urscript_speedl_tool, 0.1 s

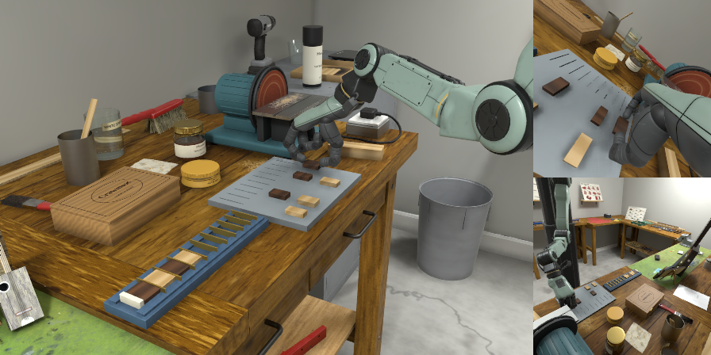R 93 438 1039, 0 100 1, -86 0 51, 18, tips 23 30 129, 23 81 130, 8 53 78, -13 50 70. Base. Camera 463, -1 41 91, 100 2 0

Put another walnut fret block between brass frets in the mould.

speedl(in_tool([0.062, 0.000, -0.083, 0.00, 0.00, 0.00]), a=5)
rq_move(249)
set_thumb([0.000, 0.000, 0.000])
set_index([0.000, 0.000, 0.000])
set_middle([0.000, 0.000, 0.000])
set_ring([0.000, 0.000, 0.000])
set_base([0.000, 0.000, 0.00])
